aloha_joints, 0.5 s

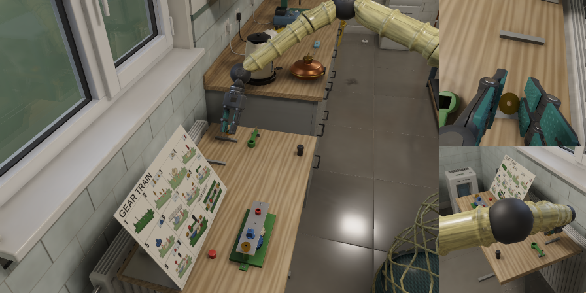R joints 115 45 34 78 -22 -41 106, 903 -372 77, 26 52 -82, 90 -44 0, 27. Torso joints 617. Camera 874 881 924, 5 -80 -60, -100 -1 -6
[1.999, 0.791, 0.602, 1.357, -0.379, -0.722, 1.850, 0.24, 0.617]

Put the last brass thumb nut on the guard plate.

[2.032, 0.696, 0.611, 1.494, -0.383, -0.662, 1.880, 0.15, 0.617]
